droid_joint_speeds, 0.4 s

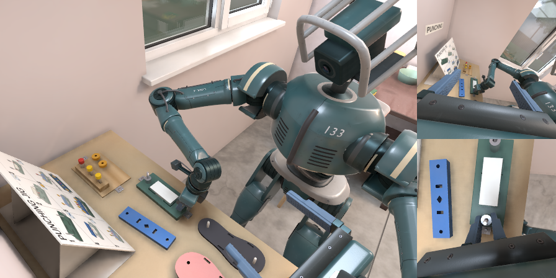R joints 72 43 -93 122 -121 101 143, 379 -198 37, 15 -31 -94, -89 -45 0, 21. L joints 72 31 -25 77 -54 89 -28, 497 123 444, -13 -98 -18, -96 8 27, 110. Torso joints 366. Base. Camera 722 197 782, -56 -51 -66, -73 68 9

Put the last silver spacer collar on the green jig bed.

[-0.02, 0.00, -0.01, -0.01, -0.02, -0.01, 0.00, 1.00, 0.00, 0.00, 0.00, 0.00, 0.00, 0.00, 0.00, 0.00, 0.000, 0.000, 0.000, 0.000]
